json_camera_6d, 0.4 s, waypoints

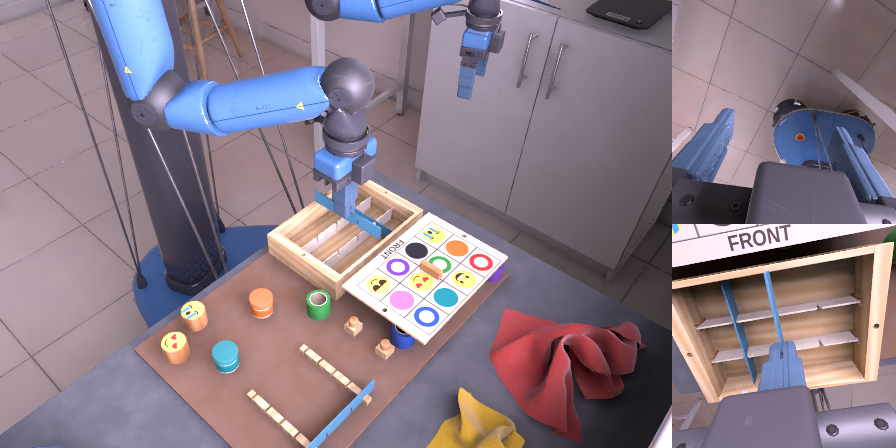R 14 -28 962, -1 73 69, -66 51 -55, 1. L 286 -302 1240, 0 72 69, -43 62 -65, 94. Base. Camera 1490, 0 -72 -69
{"right": {"position": [0.014, -0.028, 0.962], "rotation": [0.752, 0.456, -0.476, -0.659, 0.512, -0.551], "gripper": 0.001}, "left": {"position": [0.286, -0.302, 1.240], "rotation": [0.901, 0.299, -0.314, -0.434, 0.621, -0.653], "gripper": 0.094}, "base": [0.000, 0.000, 0.000]}

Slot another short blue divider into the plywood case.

{"right": {"position": [0.014, -0.028, 0.969], "rotation": [0.749, 0.460, -0.476, -0.663, 0.515, -0.544], "gripper": 0.000}, "left": {"position": [0.287, -0.302, 1.239], "rotation": [0.901, 0.299, -0.313, -0.433, 0.621, -0.653], "gripper": 0.094}, "base": [0.000, 0.001, 0.000]}
